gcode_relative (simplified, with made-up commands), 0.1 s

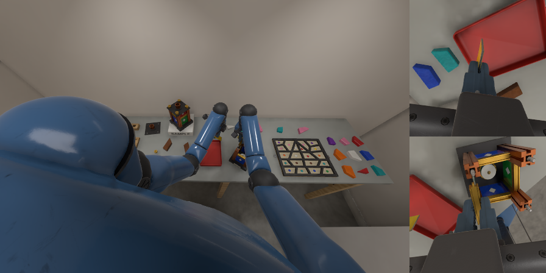R 580 68 203, -1 -11 -99, -9 -99 11, 11. L 563 223 166, 0 -1 -100, -100 10 0, 2. Base. Camera 91 38 891, 48 28 -83, 51 -86 0

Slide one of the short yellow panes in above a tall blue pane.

T1 G91 G1 X-0.6 Y1.2 Z-0.4 A0.0 B0.0 C0.0 S0.0
T2 G91 G1 X-0.9 Y3.4 Z5.0 A0.0 B0.0 C0.0 S0.0
